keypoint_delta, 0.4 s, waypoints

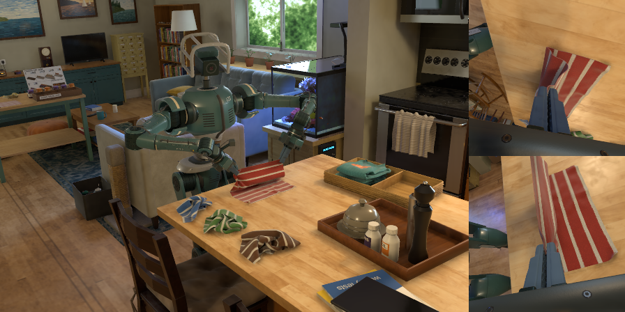R -31 733 1865, 52 73 45, 55 12 -83, 3. L 182 738 2002, -47 86 -18, 54 11 -84, 2. Base. Camera 843, -2 33 94, 100 5 0

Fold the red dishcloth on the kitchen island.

R469500545512504485517498477 L470499548512497480517503473 B500500500
